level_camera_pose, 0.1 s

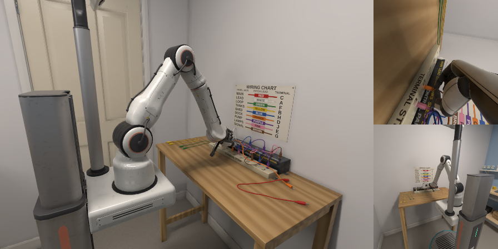R 311 405 1089, 82 48 30, -33 -1 94, 0, tips 21 58 153, 27 74 156, 9 63 93, -15 59 83, -31 58 75. Base. Camera 472, 0 24 97, 100 -1 0
R578601522582548530467499594000t500500500i500500500m500500500r500500500l500500500 B500500500

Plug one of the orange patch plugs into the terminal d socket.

R578604522582549529467499594000t505513494i503487492l501500501
